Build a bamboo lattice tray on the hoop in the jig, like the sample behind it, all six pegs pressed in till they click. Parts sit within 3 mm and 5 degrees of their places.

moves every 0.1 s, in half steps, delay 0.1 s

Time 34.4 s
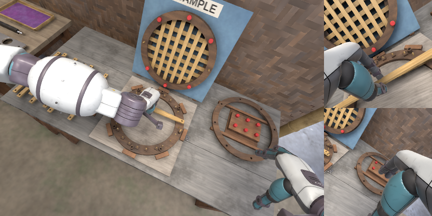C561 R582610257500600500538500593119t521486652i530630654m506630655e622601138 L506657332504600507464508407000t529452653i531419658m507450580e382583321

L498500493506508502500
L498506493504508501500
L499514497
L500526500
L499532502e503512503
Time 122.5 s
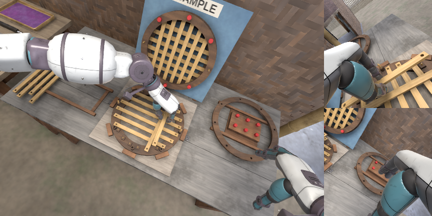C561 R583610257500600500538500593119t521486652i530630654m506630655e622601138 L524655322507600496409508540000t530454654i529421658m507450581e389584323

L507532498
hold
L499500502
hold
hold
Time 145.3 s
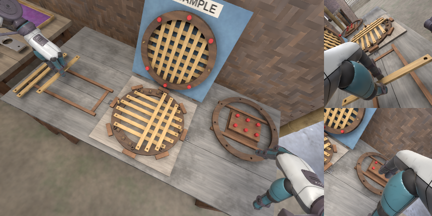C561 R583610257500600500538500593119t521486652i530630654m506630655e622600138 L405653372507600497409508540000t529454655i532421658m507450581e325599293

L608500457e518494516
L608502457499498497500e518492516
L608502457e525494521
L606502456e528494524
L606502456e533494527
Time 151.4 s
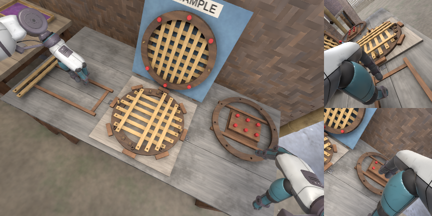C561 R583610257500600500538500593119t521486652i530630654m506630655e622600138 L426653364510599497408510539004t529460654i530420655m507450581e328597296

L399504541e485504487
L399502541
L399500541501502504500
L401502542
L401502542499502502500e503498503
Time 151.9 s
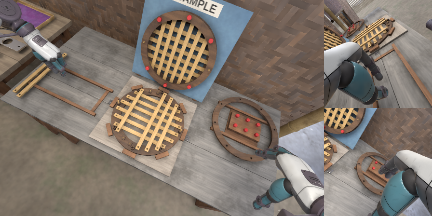C561 R583610257500600500538500593119t521486652i530630654m506630655e622600138 L399653374509600497409509540004t529460654i530420655m507450581e324599292

L401508540e508498509
L408522538e511504512
L420538533e511510510
L448546523501502504500
L475546513
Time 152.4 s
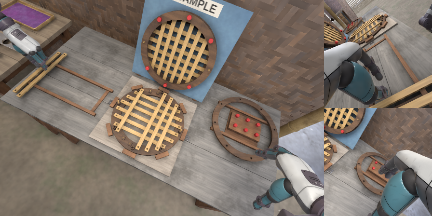C561 R583610257500600500538500593119t521486652i530630654m506630655e622600138 L376658384510599496409510540004t529460654i530420655m507450581e326601294

L492532504
hold
hold
hold
L502510501
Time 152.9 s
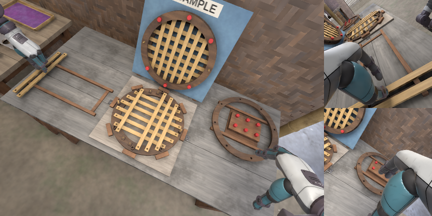C561 R583610257500600500538500593119t521486652i530630654m506630655e622600138 L374664385508600497409509541004t529460654i530420655m507450581e327602295

L504520501
L502528501
L502524501
L508516496
L514506494
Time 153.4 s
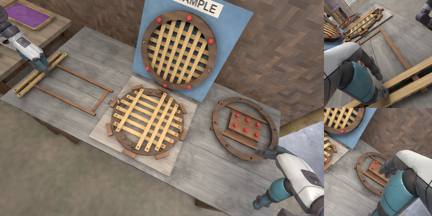C561 R583610257500600500538500593119t521486652i530630654m506630655e622600138 L375669385508600496409508541004t529460654i530420655m507450581e327604295

L512504495
L502506501
L497512501
L497514501
hold
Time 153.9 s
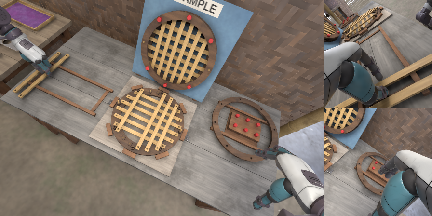C561 R583610257500600500538500593119t521486652i530630654m506630655e622600138 L376671384508600497409508541004t529460654i530420655m507450581e327605295

hold
L500500500
hold
Lt500494500i500506500
hold
Li500506500
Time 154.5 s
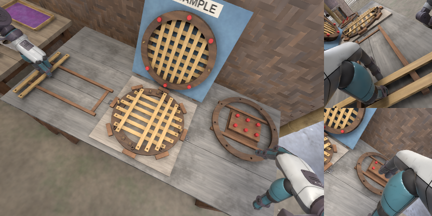C561 R583610257500600500538500593119t521486652i530630654m506630655e622600138 L376671384508600497409508541001t529457654i530422655m507450581e327605295

Lt499494499i500506500
Lt499490497
Lt499489497
Lt501489497i499506500
Lt502489496
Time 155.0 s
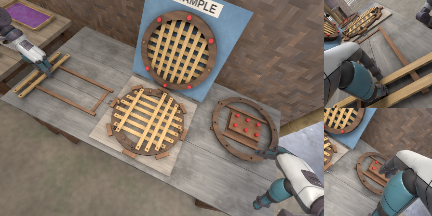C561 R583610257500600500538500593119t521486652i530630654m506630655e622600138 L376671384508600497409508541000t528455654i531422657m507450581e327605295

hold
hold
L500482500e499488497
L500458500e497484497
L509428497e494476492
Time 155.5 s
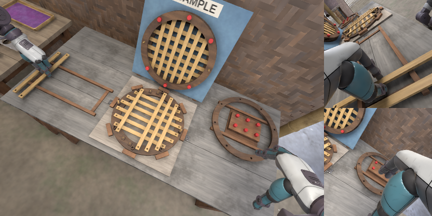C561 R583610257500600500538500593119t521486652i530630654m506630655e622600137 L376669384508600497409508541000t529453653i530420658m507450581e327604295

L522418490e494474492
L550426480
L575452469
L594478463
L601492461e497496497
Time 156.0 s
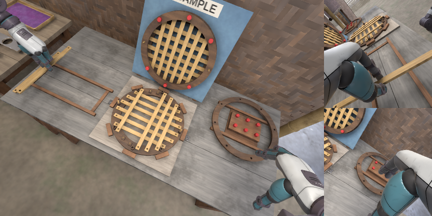C561 R583610257500600500538500593119t521486652i530630654m506630655e622599137 L388653379507600497409508541000t529453653i530420658m507450581e325599293

L603500460499500497500e500492500
L602500457e505494504
L602500457e510496509
L601500459499498497500e513496513
L601502459e516494516
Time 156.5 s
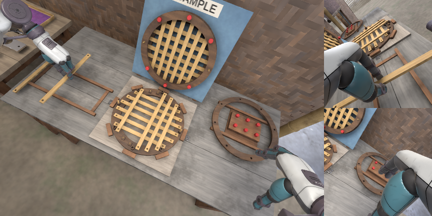C561 R583610257500600500538500593119t521486652i530630654m506630655e622599138 L414652368507600496409508541000t529453653i530420658m507450581e326598294

L603500460
L603500460
L603502460e526492523
L601502459e532490525
L603500460e537488529
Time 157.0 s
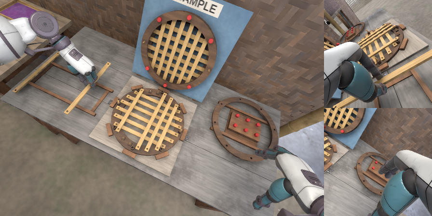C561 R583610257500600500538500593119t521486652i530630654m506630655e622600138 L440653358507600496409508540000t529453653i530420658m507450581e332596299

L604500458e541492530
L602500457e543492531
L601500459e548492532
L603502460e552490534
L603502460e557488533
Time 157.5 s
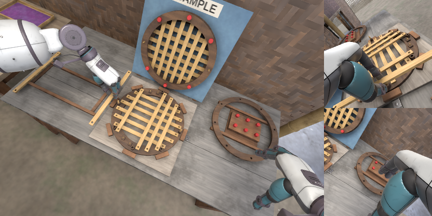C561 R583610257500600500538500593119t521486652i530630654m506630655e622600138 L466652347507600496409508540000t529453653i530420658m507450581e343593306

L601502459e559488532
L601500459e564486531
L601502459e566488532
L594514463e566492530
L584526468e561502526
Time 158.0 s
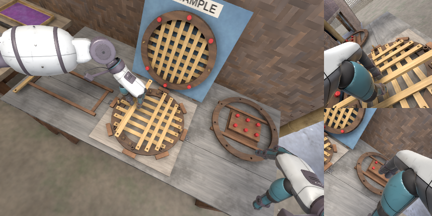C561 R583610257500600500538500593119t521486652i530630654m506630655e622600138 L492653336507600496409508540000t529453653i530420658m507450581e359590315

L555540478e541508517
L526542490
L507528498
hold
hold
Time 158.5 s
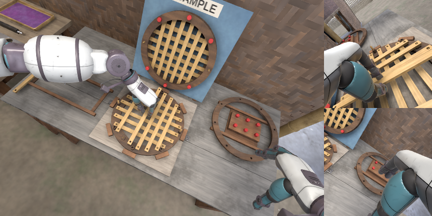C561 R582610257500600500538500593119t521486652i530630654m506630655e622599137 L502661332508600496409509540000t529453653i530420658m507450581e369591319

L500500500
hold
L495504503497498497500
L492508504496498494500
L493512502
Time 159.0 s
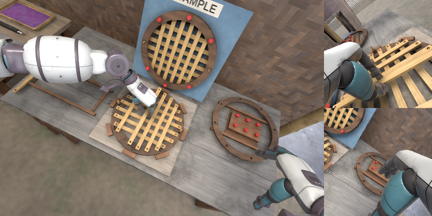C561 R583610257500600500538500593119t521486652i530630654m506630655e622599137 L502661332509599495409511539000t529453653i530420658m507450581e369592319

L497514501
L500516500
L502518501
L500514500
L500510500
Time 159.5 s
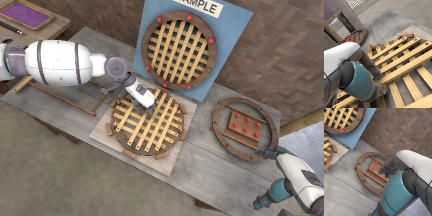C561 R583610257500600500538500593119t521486652i530630654m506630655e622599137 L501665332510599494409512539000t529453653i530420658m507450581e367595319

L500506500
hold
hold
hold
Lt504506500i500494500
Lt507509500i499494500
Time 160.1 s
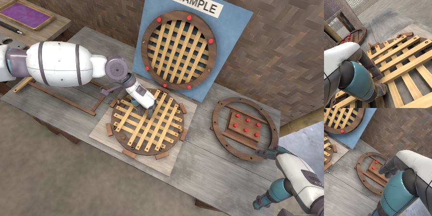C561 R583610257500600500538500593119t521486652i530630654m506630655e622599137 L501667332510599494409512539000t529453653i530420658m507450581e368596319

Lt508510500
Lt501504501i500494500
Lt496499501i501494500
Lt492495501
Lt493494500
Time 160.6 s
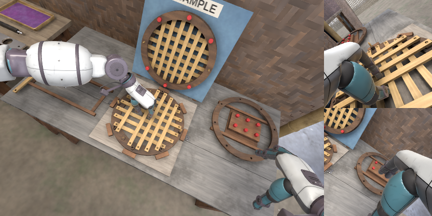C561 R582610257500600500538500593119t521486652i530630654m506630655e622599137 L501666332510599494409512539007t532460654i530414658m507450581e367596319

L501500498t498497499
Lt502500499
Lt504501499
Lt503501500
Lt501501500
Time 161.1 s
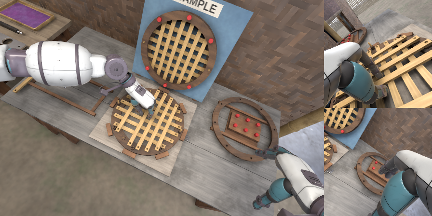C561 R582610257500600500538500593119t521486652i530630654m506630655e622599137 L501666332510599494409512539004t531456653i530414658m507450581e367596319

L503496499
L503476499e501480498
L497452501t499500500
L474434510
L445438522t499501501
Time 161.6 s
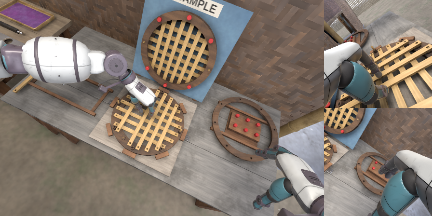C561 R583610257500600500538500593119t521486652i530630654m506630655e622599137 L501660332510599494409512539007t531457653i530410658m507450581e367593318

Re498500499 L418458534502502501500t499502501e441490473
L403484540e438500472
L396498542t499501500e431510465
L396502542t499501500e437514467
L396500542499500502500e441512466
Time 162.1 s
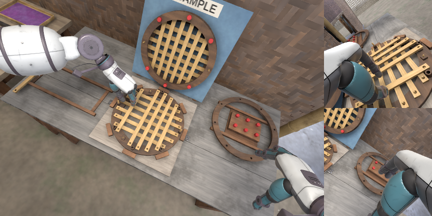C561 R583610257500600500538500593119t521486652i530630654m506630655e622600137 L478653342511599495409512540009t530459654i530410658m507450581e352593312

L397504540e447514468
L398500543e450510467
L396502542e455508469
L396502544e459506470
L396502542
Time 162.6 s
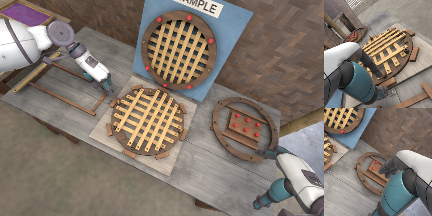C561 R583610257500600500538500593119t521486652i530630654m506630655e622599137 L451653353511599495409512540009t529459654i530410658m507450581e337596303

L398502543
L398500543501502504500
L395502544e477502480
L396500542e479500481
L396500542e481502481
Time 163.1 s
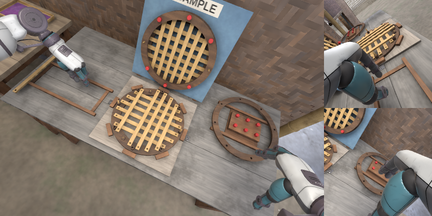C561 R583610257500600500538500593119t521486652i530630654m506630655e622599137 L425653364510599495409511540009t529459654i530410658m507450581e329598296

L396504542e489504490
L397502545e494502494
L396504542e494502494
L398502543501500503500e498500499
L398502543e504502506
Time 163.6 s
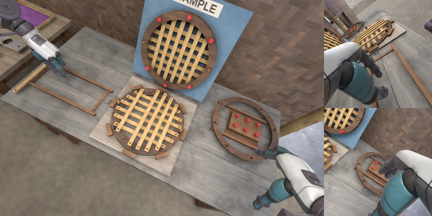C561 R583610257500600500538500593119t521486652i530630654m506630655e622599137 L398654375510599495409511540009t529459654i530410658m507450581e325599293

L397500545e508500507
L398506543e514502515
L403522540501502504500e520504517
L417536536
L446544525
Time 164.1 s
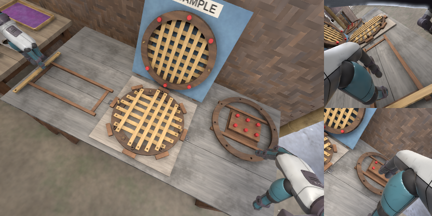C561 R583610257500600500538500593119t521486652i530630654m506630655e622599137 L372656386510599496409510541009t529459654i530410658m507450581e327600295

L473548512
L492530506
L499512502
hold
hold
